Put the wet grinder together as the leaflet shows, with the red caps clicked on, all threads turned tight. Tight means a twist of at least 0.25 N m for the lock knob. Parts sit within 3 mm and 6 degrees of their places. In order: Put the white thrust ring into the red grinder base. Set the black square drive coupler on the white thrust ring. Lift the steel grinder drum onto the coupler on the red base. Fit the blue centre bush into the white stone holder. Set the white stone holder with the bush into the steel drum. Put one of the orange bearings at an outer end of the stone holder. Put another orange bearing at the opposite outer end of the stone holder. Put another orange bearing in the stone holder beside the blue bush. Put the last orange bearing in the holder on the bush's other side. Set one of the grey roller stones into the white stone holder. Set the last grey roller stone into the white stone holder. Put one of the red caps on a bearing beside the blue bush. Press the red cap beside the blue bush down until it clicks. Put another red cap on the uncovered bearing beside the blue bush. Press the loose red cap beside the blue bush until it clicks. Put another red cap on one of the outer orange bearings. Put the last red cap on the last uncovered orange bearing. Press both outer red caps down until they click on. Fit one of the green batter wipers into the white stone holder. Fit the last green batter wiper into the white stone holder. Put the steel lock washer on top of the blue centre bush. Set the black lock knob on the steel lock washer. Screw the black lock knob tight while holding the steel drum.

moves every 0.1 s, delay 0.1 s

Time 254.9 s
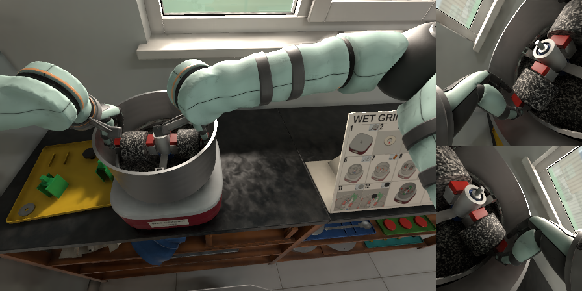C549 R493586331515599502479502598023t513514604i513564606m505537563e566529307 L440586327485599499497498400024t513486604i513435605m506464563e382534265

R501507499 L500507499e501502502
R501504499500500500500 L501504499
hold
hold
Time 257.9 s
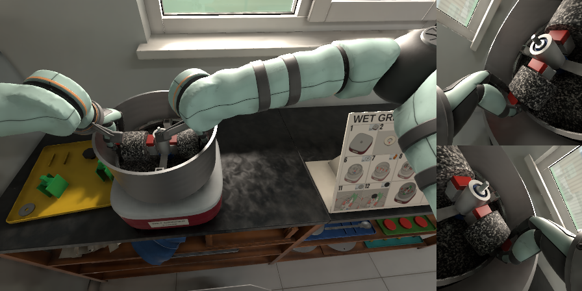C549 R493589331515599502479501598017t513518604i513558606m505537559e565531307 L440589327485599499497498400016t513481605i513440606m506464559e382534265

R501500499
hold
R501500499 L501500498
Rt500502500i500496499 Li500503499
R501499499t500501500i500499500 L501498499t500499500i500501500
R501498499t500499500i500501500 L501497499t500501500i500499500
R501497499t500499500i500502500 Lt500502500i500499500
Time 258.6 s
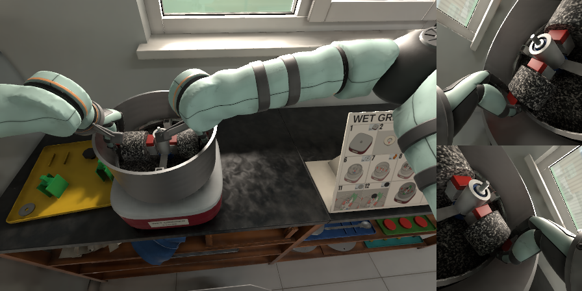C549 R493589331515599502479502598017t513518604i513558606m505537559e565531307 L440589327485599499497498400016t512481605i512440605m506464559e382534265

R501497499t500498500i500502500 L501497499t500502500i500498500
R501492499t500497500i500503500 L501491499t500503500i500497500
R501484498t500496500i500504500 L501484499t500504500i500496500m500500501
R501477498t500497500i500505500m500500501 L501478498m500500502
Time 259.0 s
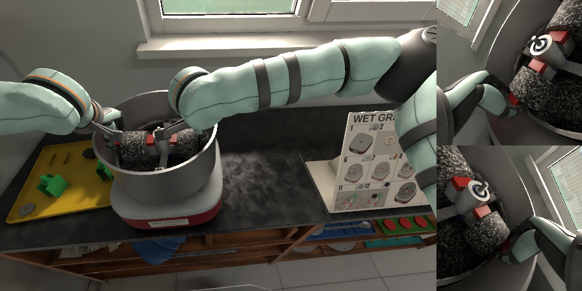C549 R493588331515599502479502598020t513516604i513561606m505537559e566530307 L440587327485599499497498400019t512483605i512438606m506464559e382534265

R501472499t500499500m500500502 L501472498500500501500m500500503
R501467499i500501499m500500503 L501466499
R501466499 L501465499
R501477499 L501477499i500501500
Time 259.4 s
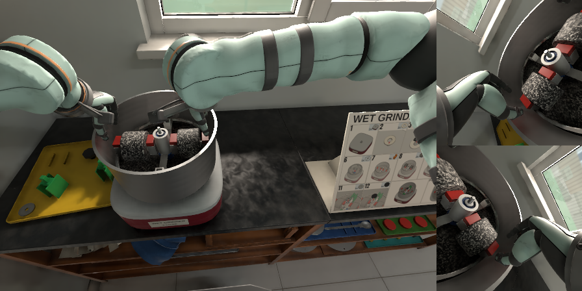C549 R493576331515599502479502598025t512513604i513565606m505536561e566523305 L440576327484599499497498400024t512486605i512435606m506464561e383529264

R501491499m500500501
Lm499500501
hold
Lt501500500i500499500
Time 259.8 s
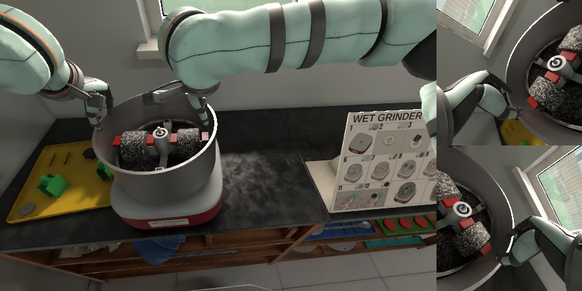C549 R493571331515599502479502598025t512514604i513565605m505536562e566520304 L440570327484599499497498400024t512486605i512436606m506464562e383526263

Lt513495500i500491500m500500505
Lt535476494i500471495m499491527
Lt544458481i505457486m498454543
Lt532445467i509459481m498418525
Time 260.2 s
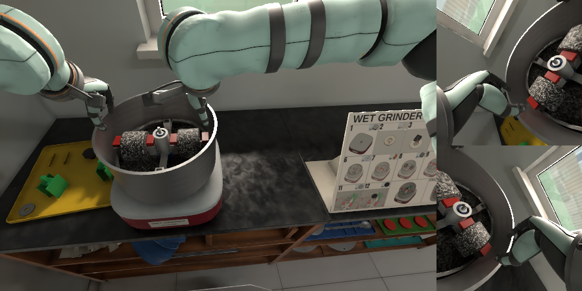C549 R493571331515599502479502598025t512514604i513565605m505536562e566520304 L440570327484599499497498400023t526481605i512425605m505464571e383526263

Lt505446462i507475484m500417496
Lt489463472i506488490
Lt491484488i503494494m501488493
Lt496498500i499505505m500505504
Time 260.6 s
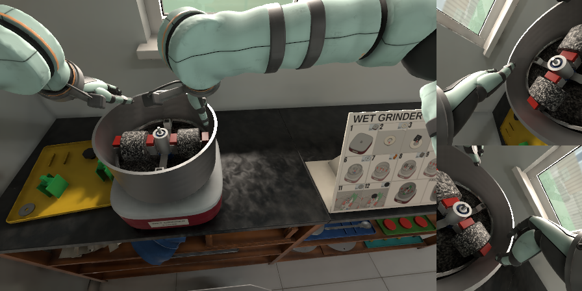C549 R493571331515599502479502598025t512514604i513565605m505536562e566520304 L440571327484599499497498400026t556420566i520385587m503377592e383526263

Lt497511508i493531520m499539517
Lt489523511i492560522m500574499
Lt478534507i495566513m501575472
Lt472536497i499545502m502549460
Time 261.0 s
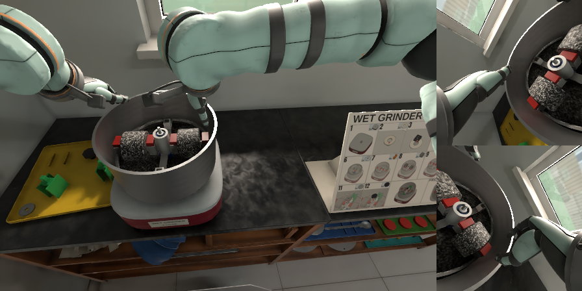C549 R493571331515599502479502598025t512514604i513565605m505536562e566520304 L440571327484599499497498400000t547425572i515410604m503415606e383526263

Lt479526495
Lt487516494i500506499
Li500503499m501501494
Lt497501497i500503499
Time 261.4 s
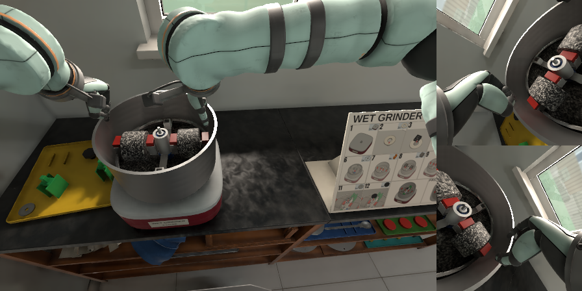C549 R493571331515599502479502598025t512514604i513565605m505536562e566520304 L440571327484599499497498400000t521461571i514456606m505463567e383526263

Rt513507501i500509500m500500505 Lt498501499i501503499
Rt535524494i502524497m499509526 Lt499501499m500500499
Rt544542481i506543486m498545543 Li500501500
Rt532555467i507542481m498582525
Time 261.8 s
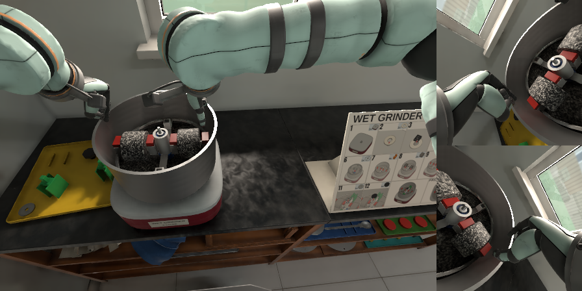C549 R493571331515599502479502598021t535525604i513580604m504538579e566520304 L440571327484599499497498400000t518463568i515459605m505464563e383526263

Rt505554462i507528484m500583497
Rt489537473
Rt488517489i503507494m501512492
Rt495502501i499495505m500495504
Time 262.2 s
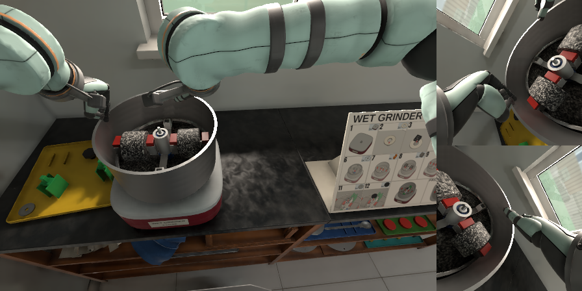C549 R493571331515599502479502598026t556581565i521615587m504623592e566520304 L440571327484599499497498400000t518463567i514460605m505463563e383526263

Rt496490508i493470519m499464516
Rt490478510i492441523m500428501
Rt480467507i495434513m501423471
Rt473462496i499454502m502449459
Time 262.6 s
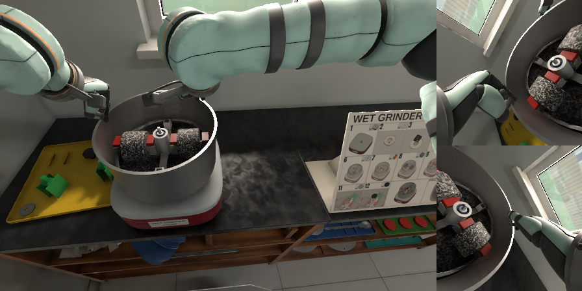C549 R493571331515599502479502598000t546577572i515591603m503588605e566520304 L440571327484599499497498400000t518463567i514460605m505463563e383526263

Rt478471494m501482470
hold
Ri500497499m500499495
R501498499501500500500t497499499
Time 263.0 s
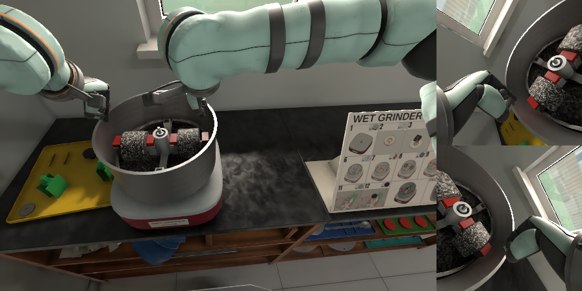C549 R493571331515599502479502598000t521539569i514543606m505537566e566520304 L440571327484599499497498400000t518463567i514460605m505463563e383526263

R501497498505499501500t499499499
R502497497509499502500 L501498499501500500500
R503499498512499502500e504506502 L500498498507501500500
R503503498513498502500 L499499498513502499500
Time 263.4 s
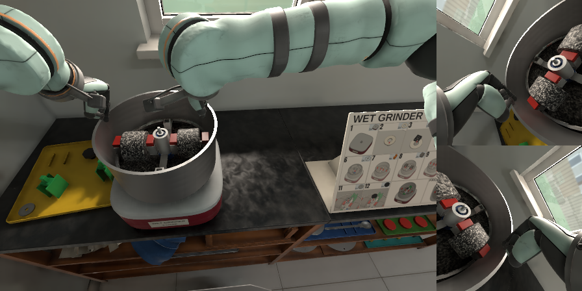C549 R493570331514599509478494597000t518537567i515540604m505536563e567520303 L440571327484599499497499400000t518463567i514460605m505463563e383526263

R502512497510498502500 L498505498514502499500
R501519498506499501500 L498514498511502499500
R501520499 L500521499507501500500
R501517499 L501523499
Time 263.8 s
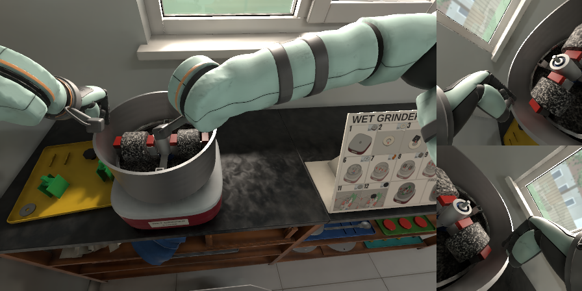C549 R494576332511597524476480595000t518537567i515539604m505536563e568524305 L439574327486597518494517402000t518463567i514460605m505463563e379530259

R501509499 L502514499
hold
L501499498
R501498498
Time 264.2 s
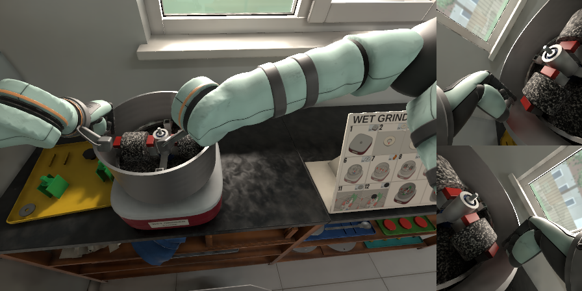C549 R494581332511596524476479595000t518537567i515539604m505536563e568527306 L439581327485597520494519402000t518463567i514460605m505463563e379534259

hold
hold
R502506500 L502504499501501500500
R502511500500501501500 L503510499
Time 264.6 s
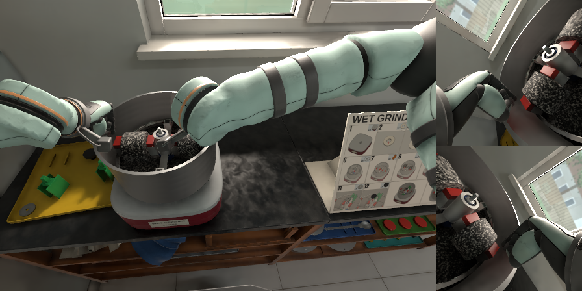C549 R494581332511596524476479595000t518537567i515539604m505536563e567527306 L439581327485597520494519402000t518463567i514460605m505463563e379534259

R501511500 L503511499501501500500
R501509499 L502509499
R501507499 L501507499
R502507500 L500506500
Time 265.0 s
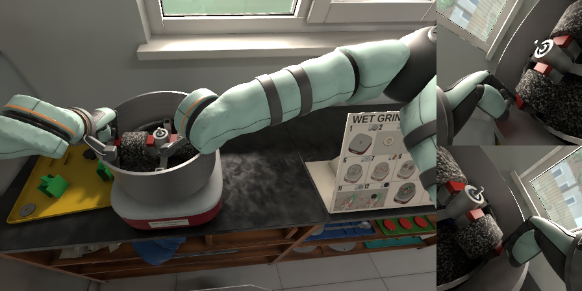C549 R494586332511597524477479595000t518537567i515539604m505536563e567530307 L439586327486597522493521402000t518463567i514460605m505463563e378537260

R502509501 L500511502
R501512502 L499517504
Ri500502501 L499518504
hold
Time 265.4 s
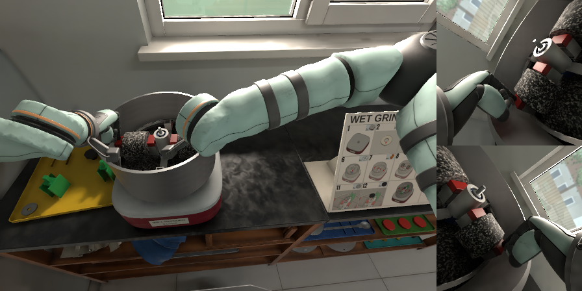C549 R493587334510596525477477595000t518537567i514540604m505536563e567532310 L439587330486596524493523403000t518463567i514459605m505463563e378539263

Ri500502501
R501513506498500499500i500500501
R499502506499500500500i500499500 L499502506499500500500
hold
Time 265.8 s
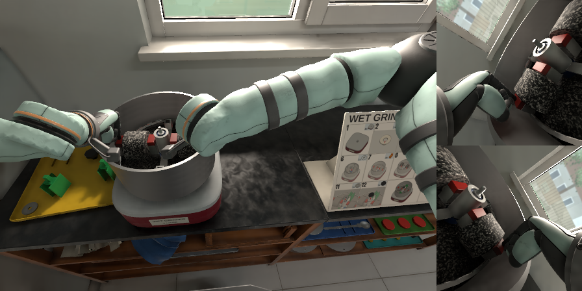C549 R493586334510596526477477595000t518537567i514541605m505536563e566532310 L439587330486596524493523403000t518463567i514459605m505463563e378539264

Li500501500
hold
hold
Li499496502
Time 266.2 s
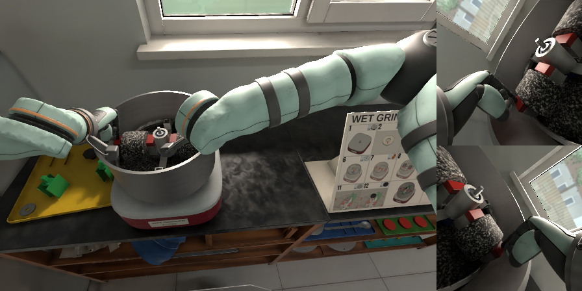C549 R493586333510596525477478595000t518537567i515537603m505536563e567531308 L439586330486596524493523403000t518463567i515464603m505463563e378538261

R501501500i499504501 L500502500i499495502
R501495500i499505502 L500495500
R500488500 L500489500
R500489499i500501500 L501489499
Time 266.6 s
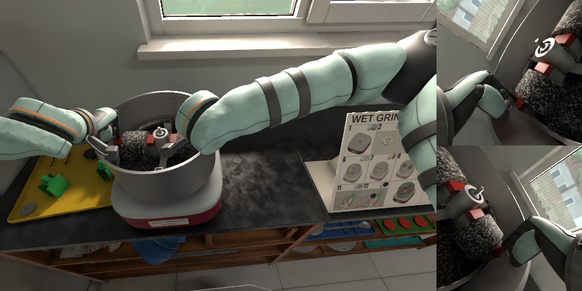C549 R493585333510596525477478595000t518537567i514540604m505536563e567531308 L439586329486596523493523403000t518463567i515460604m505463563e378538261

Li500501500
Ri500498500
hold
R502500499 L501500499
